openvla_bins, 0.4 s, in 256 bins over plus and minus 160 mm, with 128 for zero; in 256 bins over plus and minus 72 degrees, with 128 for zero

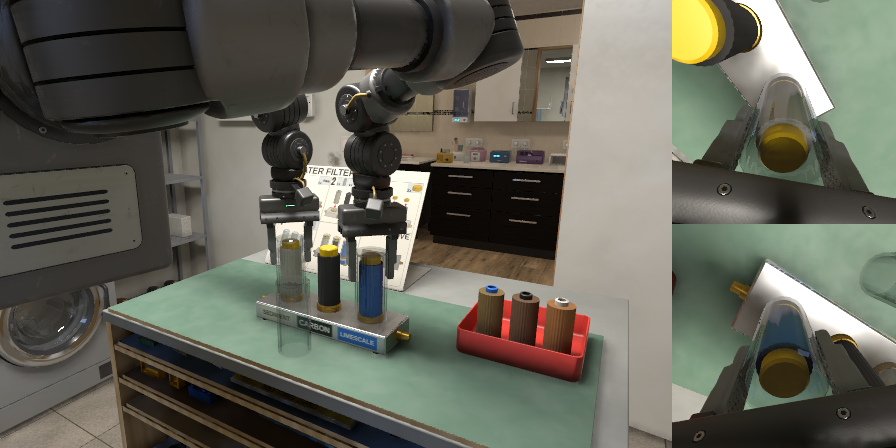R 62 86 797, 1 97 24, -98 5 -19, 57. L -90 63 892, 1 97 23, -98 6 -20, 56. Base. Camera 402, -1 -97 -23

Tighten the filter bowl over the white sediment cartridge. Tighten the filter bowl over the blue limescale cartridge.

129 128 128 128 128 128 157 128 127 127 128 129 128 158 128 128 128
